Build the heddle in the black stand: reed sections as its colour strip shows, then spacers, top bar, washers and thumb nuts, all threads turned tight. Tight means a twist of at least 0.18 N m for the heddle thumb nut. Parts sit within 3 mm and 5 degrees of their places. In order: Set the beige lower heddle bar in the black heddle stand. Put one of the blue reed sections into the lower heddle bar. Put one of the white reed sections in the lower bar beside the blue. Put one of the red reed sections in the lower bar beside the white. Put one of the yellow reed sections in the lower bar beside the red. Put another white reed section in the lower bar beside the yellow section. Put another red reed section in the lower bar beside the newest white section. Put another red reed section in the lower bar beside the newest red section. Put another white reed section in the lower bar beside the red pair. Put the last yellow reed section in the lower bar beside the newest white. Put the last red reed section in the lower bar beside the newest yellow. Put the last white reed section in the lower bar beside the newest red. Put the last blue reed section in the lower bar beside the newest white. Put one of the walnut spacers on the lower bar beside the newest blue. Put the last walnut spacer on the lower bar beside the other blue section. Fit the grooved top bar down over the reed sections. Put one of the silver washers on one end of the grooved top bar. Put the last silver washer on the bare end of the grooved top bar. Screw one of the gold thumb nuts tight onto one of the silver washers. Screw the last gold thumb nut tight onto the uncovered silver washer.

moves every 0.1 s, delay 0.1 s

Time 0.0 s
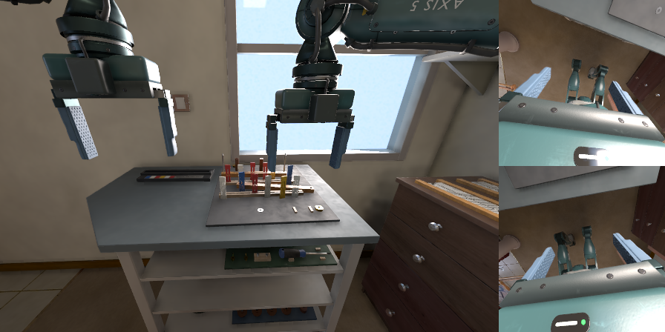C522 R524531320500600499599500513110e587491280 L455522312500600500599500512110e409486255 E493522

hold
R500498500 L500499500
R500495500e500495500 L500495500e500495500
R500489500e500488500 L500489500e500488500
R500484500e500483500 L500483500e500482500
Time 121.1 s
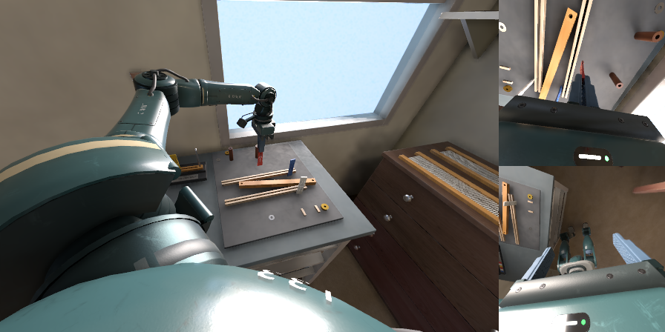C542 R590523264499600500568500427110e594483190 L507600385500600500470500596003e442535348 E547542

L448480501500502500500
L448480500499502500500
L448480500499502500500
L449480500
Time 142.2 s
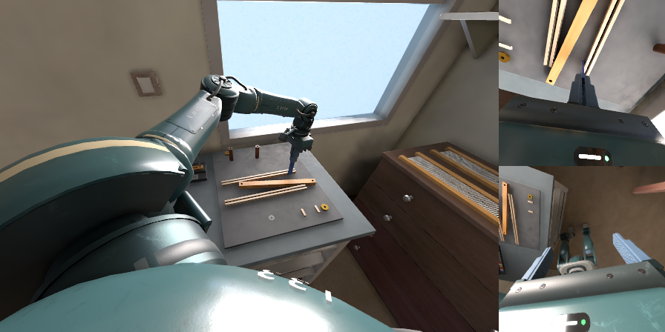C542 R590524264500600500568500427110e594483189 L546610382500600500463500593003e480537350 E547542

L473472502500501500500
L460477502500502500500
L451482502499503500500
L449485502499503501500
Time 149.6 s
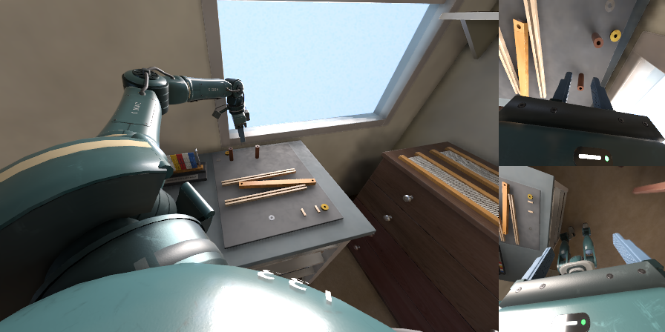C542 R590524264500600500568500427110e594483190 L498604410514599502479500598036e450535350 E547542

L534513513501500497500
L521514509501500498500
L509512504
L502507501
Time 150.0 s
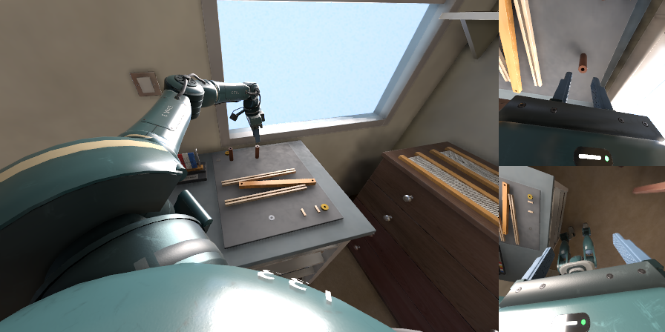C542 R590524264500600500568500427110e594483189 L511609415517598503480500598036e462539351 E547542

hold
hold
hold
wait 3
L500506500
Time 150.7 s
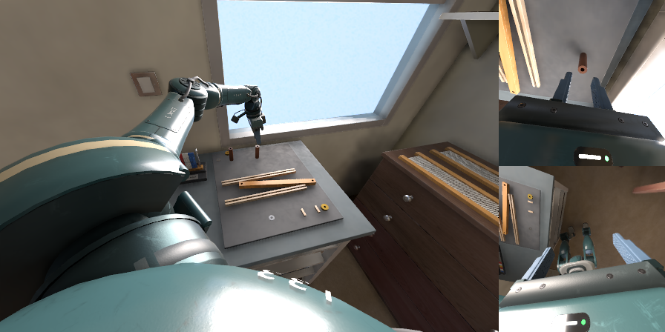C542 R590524264500600500568500427110e594483189 L511611415517598503480500598036e462540351 E547542

L500513500
L500521500
L500524501
L499522500
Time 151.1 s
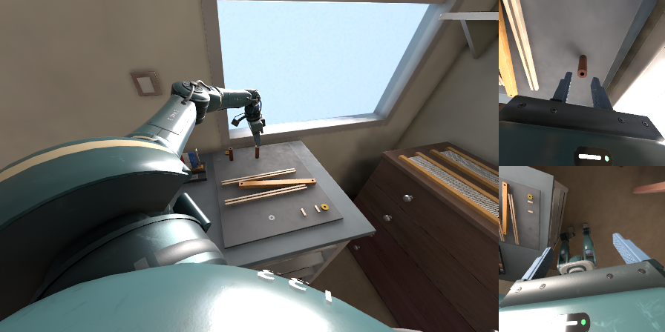C542 R590524264500600500568500427110e594483189 L511617415517598503480500598036e464544351 E547542

L500516500
L500508500
hold
hold
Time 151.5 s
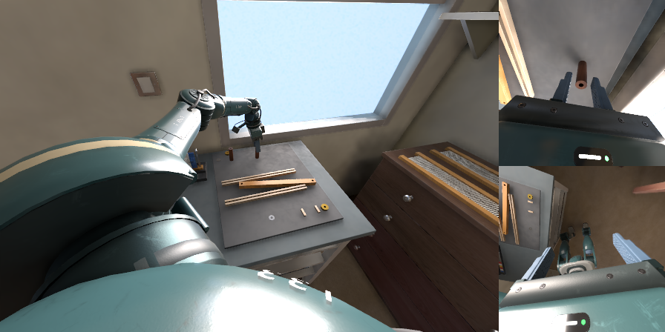C542 R590524264500600500568500427110e594483189 L511623415517598503480500598036e465546351 E547542

L500500500500500500464
hold
hold
hold
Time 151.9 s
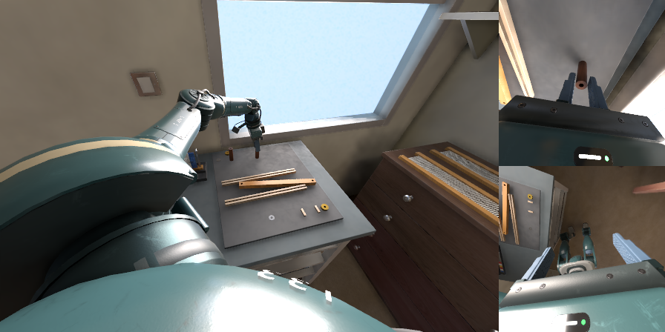C542 R590524264500600500568500427110e594483189 L511623415517598503480500598019e465546351 E547542

hold
hold
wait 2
L499494500
L497486499
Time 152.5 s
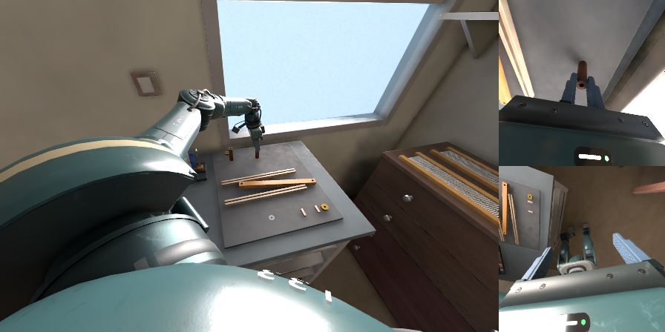C542 R590524264500600500568500427110e594483189 L511622415517598503480500598018e465546351 E547542

L488474496
L479466492
L468465487500499500500
L460467483
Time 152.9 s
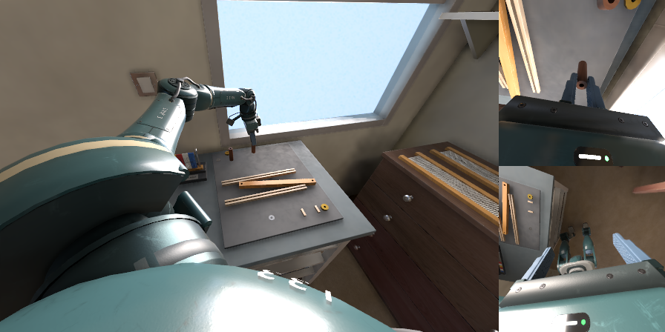C542 R590524264499600500568500427110e594483190 L502609412517598504479499598018e450538350 E547542

L456470482499500500500
L454471482
L453474482
L453476481
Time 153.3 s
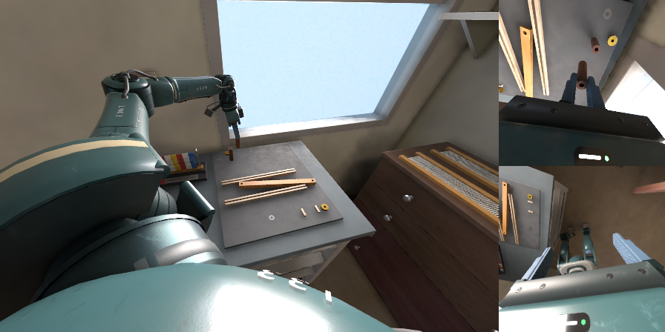C542 R590524264499600500568500427110e594483190 L483596404517598504479500598018e428536342 E547542

L452476481
L451476481
L452477481
L453477482e477520477
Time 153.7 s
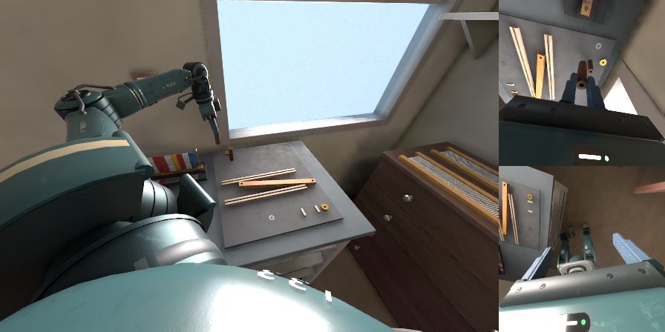C542 R590524264499600500568500427110e594483190 L463586396517598504479499598018e413543331 E547542

L455477483e482520481
L460480485e487518484
L470486489
L482491493
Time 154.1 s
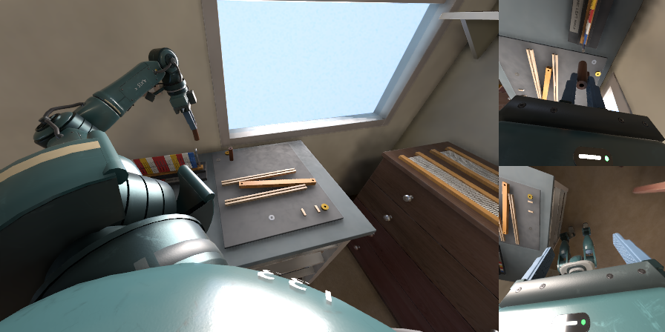C542 R590523264500600500568500427110e594483190 L446578390517598504479499598018e406550324 E547542

L491495497
L497498499
hold
hold
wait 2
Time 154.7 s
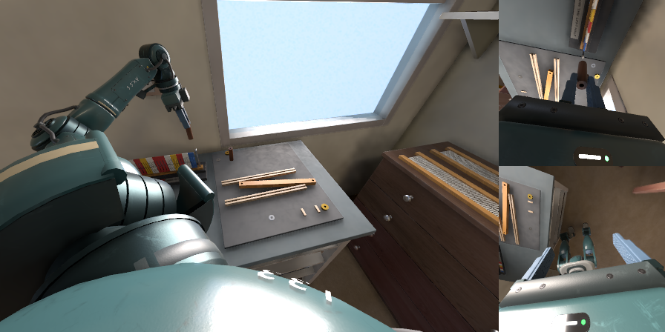C542 R590524264500600500568500427110e594483190 L444576389517599504479500598018e406551323 E547542

hold
L501506500
L502512501
L503520501
L504524501
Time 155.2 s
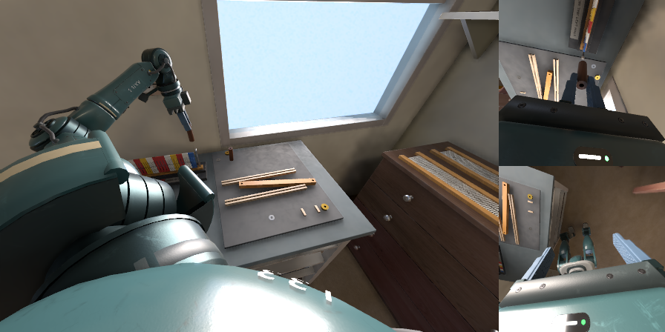C542 R590524264500600500568500427110e594483190 L444581389517599504479500598018e405551322 E547542

L503522501
L501515500
L500508500
hold
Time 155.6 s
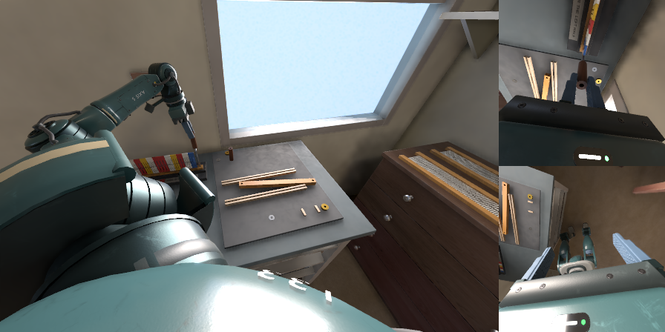C542 R590524264500600500568500427110e594483190 L445588389517598504479500598018e404552321 E547542

hold
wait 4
L500501500
L500503499
L500505499
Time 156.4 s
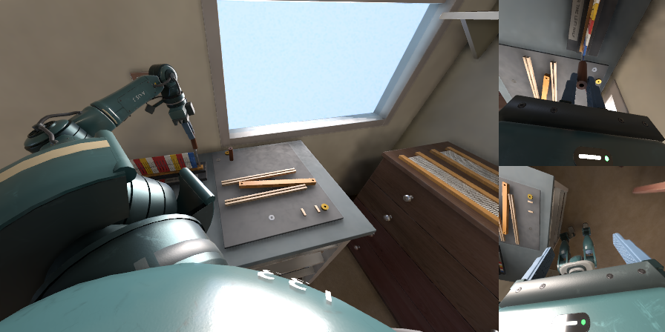C542 R590524264500600500568500427110e594483190 L445589389517599504479500598018e404552321 E547542

L500506500
L500506500
L500506500
L500505500
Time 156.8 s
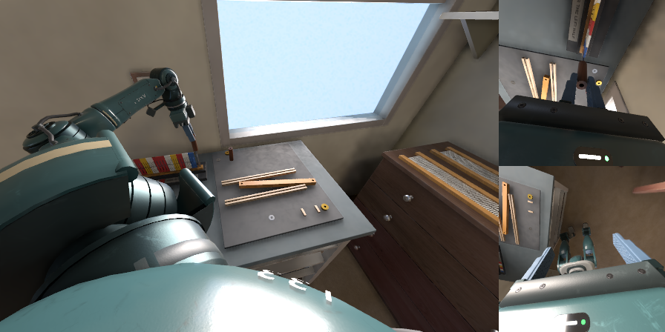C542 R590524264500600500568500427110e594483190 L445591389517599504479500598018e404552321 E547542

L500504500
L500504500
Le501505500
hold
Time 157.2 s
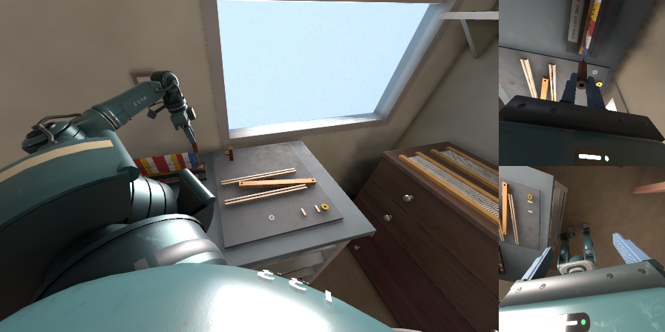C542 R590524264500600500568500427110e594483190 L445593389517599504479500598018e404553320 E547542

hold
hold
L500506500
L500513500
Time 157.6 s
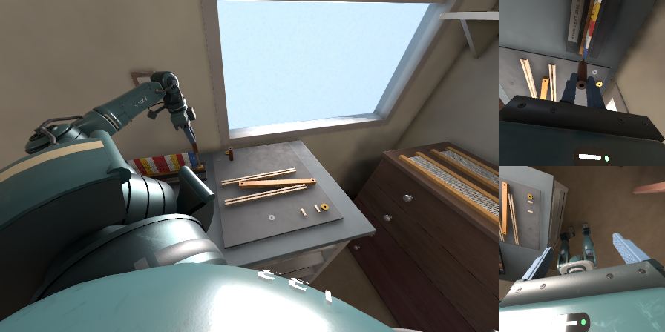C542 R590524264500600500568500427110e594483190 L445594389517599504479500598018e404553321 E547542

L499523500
L499529500
L500532500
L500531500
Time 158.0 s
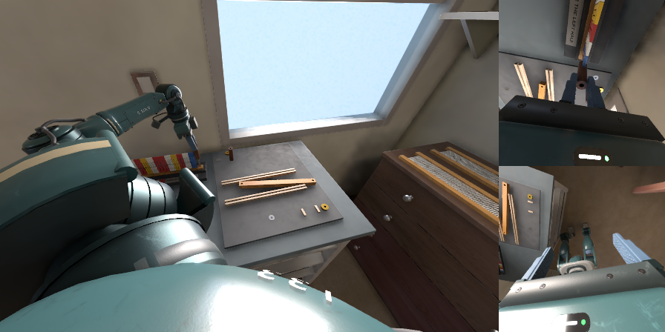C542 R590524264500600500568500427110e594483190 L445605389517599504479500598018e403553320 E547542

L500525499e500503499
L500517499
L500510500
L500506500
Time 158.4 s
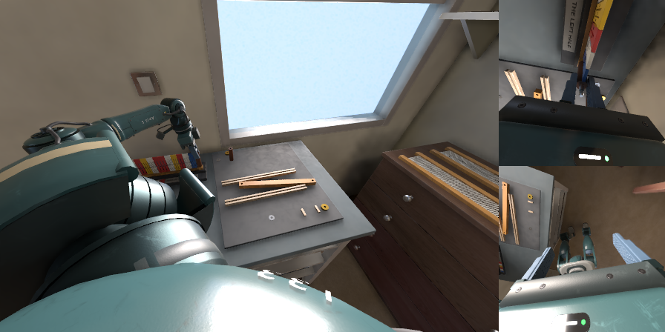C542 R590524264500600500568500427110e594483190 L445614389517598504479500598018e403554319 E547542

L500503500
hold
hold
hold
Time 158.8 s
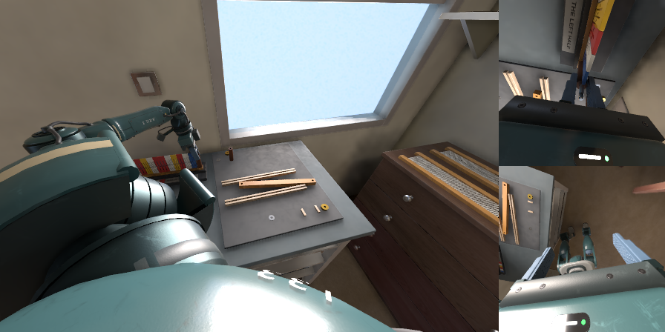C542 R590524264500600500568500427110e594483190 L445614389517598504479500598018e403554320 E547542

L500501500500500500513
hold
hold
hold
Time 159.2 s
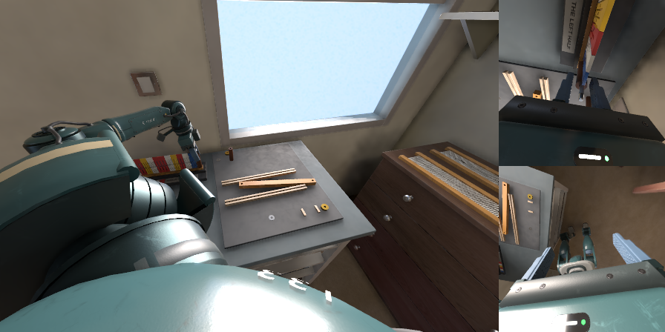C542 R590524264500600500568500427110e594483190 L445615389517598504479500598031e403554320 E547542

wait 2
L500493500
L500485500
L501474501
L505467503499500501500
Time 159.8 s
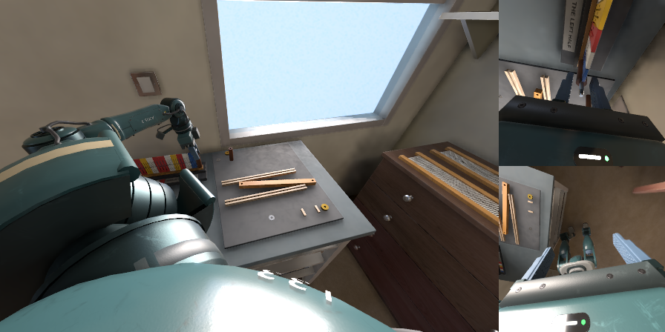C542 R590524264500600500568500427110e594483190 L445610389517598504479500598031e403553319 E547542

L514472509499500502500
L524484516499500504504
L534496522499500505500
L541505526499500506500
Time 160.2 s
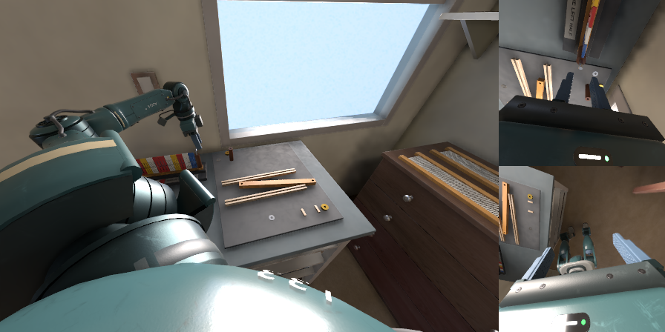C542 R590524264500600500568500427110e594483190 L453600394513599503479500598035e410546329 E547542

L544508529499500507500
L543509528499500507500
L539512525499500506500
L532515521500500504500
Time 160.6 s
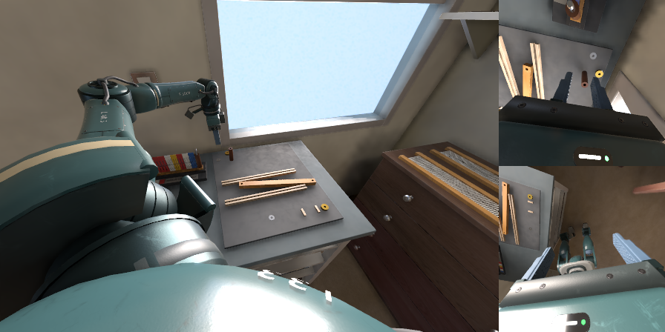C542 R590524264500600500568500427110e594483189 L471604406503600500479501598035e433536344 E547542

L521515514500500502500
L509513506
L502508502
L500503500501500500500
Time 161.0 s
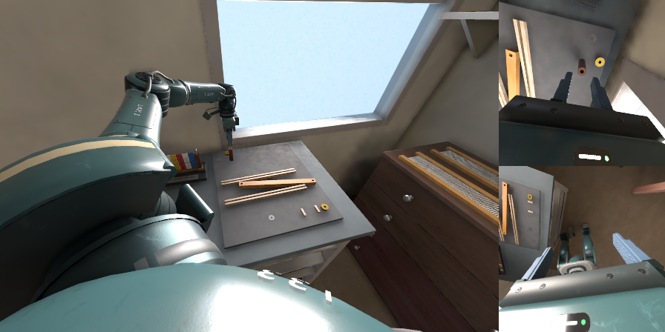C542 R590524264500600500568500427110e594483189 L479610410500600499479501598035e442537348 E547542

L500500500
hold
hold
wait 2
L500506500
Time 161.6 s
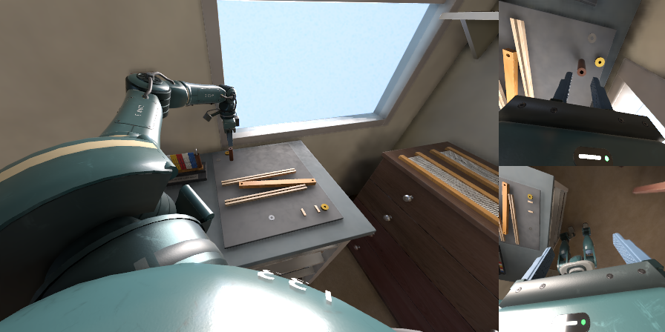C542 R590524264500600500568500427110e594483190 L479611411500600500479500598035e442536348 E547542

L500513500
L500520500
L500524500
L500521500
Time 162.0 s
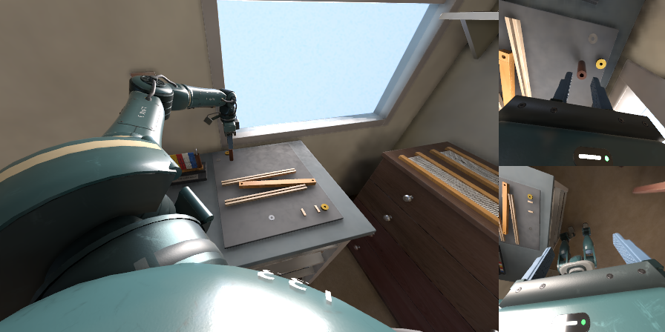C542 R590524264500600500568500427110e594483190 L479617411500600500479500598035e444539349 E547542

L500516500
L500508500
hold
hold
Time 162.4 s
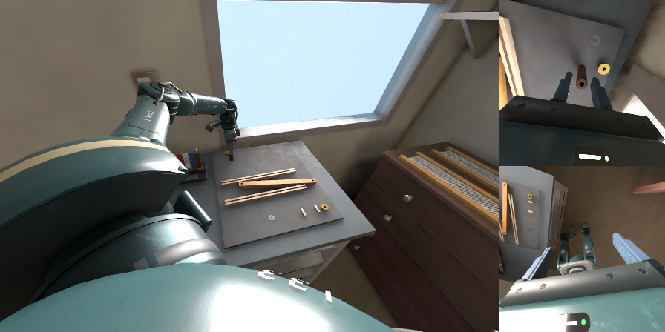C542 R590524264500600500568500427110e594483189 L479623410500600500479500598035e445541349 E547542

L500500500500500500464
hold
hold
hold
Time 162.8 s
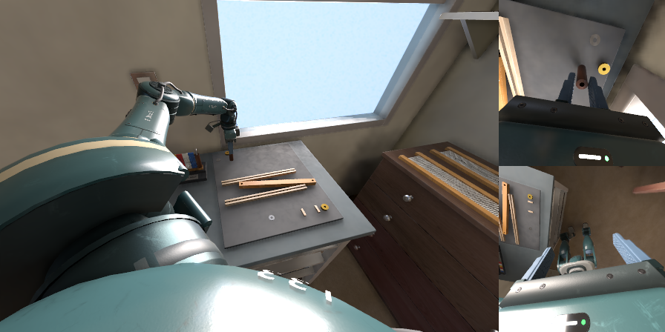C542 R590524264500600500568500427110e594483189 L479623410500600500479500598019e445541349 E547542

hold
hold
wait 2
L499494500
L498486499
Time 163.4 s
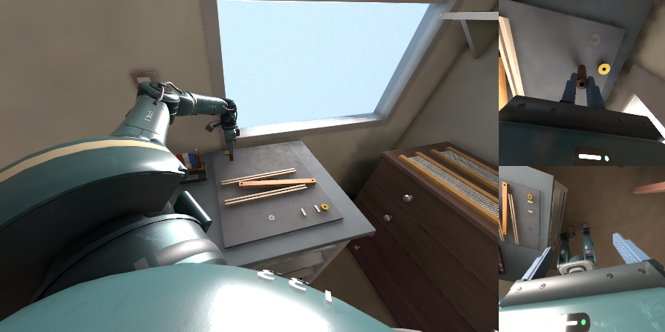C542 R590524264500600500568500427110e594483189 L479622410500600500479500598018e444541349 E547542

L491475497
L482467494
L471464490
L464465487
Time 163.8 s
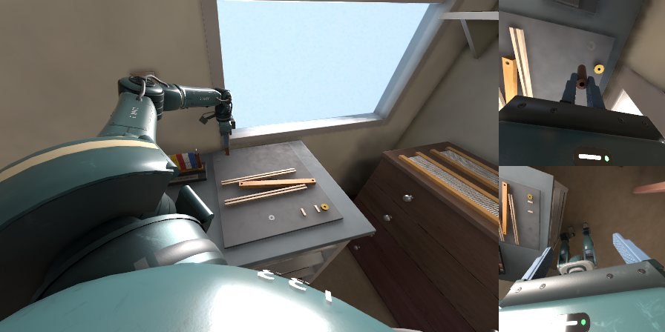C542 R590524264499600500568500427110e594483190 L471609408500600501479499598018e434537345 E547542

L461466486
L460467486
L460467487
L460468486
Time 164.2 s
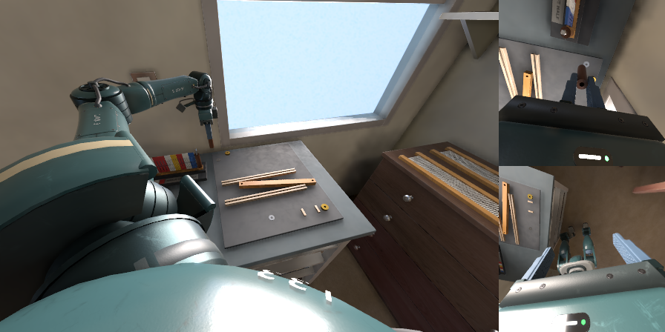C542 R590524264499600500568500427110e594483190 L454594402500600501479499598018e418540336 E547542

L458473485
L454478485
L450485484499500500500
L449491483e483519480
